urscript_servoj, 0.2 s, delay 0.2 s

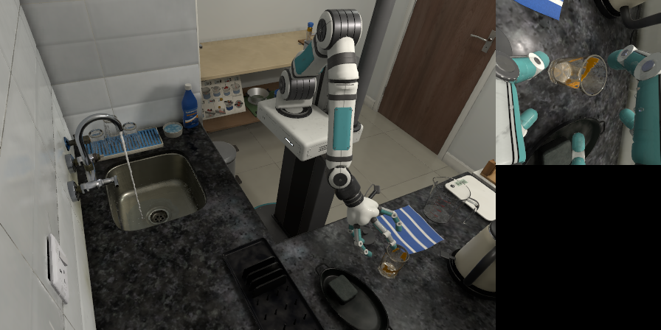R joints -73 33 124 107 33 -76, 96 555 970, -35 61 -71, 71 67 22, 111, tips 0 -63 146, 60 -20 147, 37 52 147, -38 52 146, -60 -19 147. Torso joints 763. Base. Camera 797 886 1804, -39 -64 -66, -87 49 5
servoj([-1.2686, 0.5705, 2.1667, 1.8703, 0.5743, -1.3231])
rq_move(75)
set_thumb([0.000, -0.063, 0.146])
set_index([0.060, -0.020, 0.147])
set_middle([0.037, 0.052, 0.147])
set_ring([-0.038, 0.052, 0.146])
set_little([-0.060, -0.019, 0.147])
set_torso([0.763])
set_base([0.000, 0.000, 0.0000])

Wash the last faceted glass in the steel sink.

servoj([-1.3441, 0.7099, 2.0375, 1.9703, 0.5499, -1.3592])
rq_move(79)
set_thumb([0.000, -0.060, 0.146])
set_index([0.058, -0.019, 0.147])
set_middle([0.036, 0.051, 0.147])
set_ring([-0.037, 0.050, 0.146])
set_little([-0.058, -0.019, 0.147])
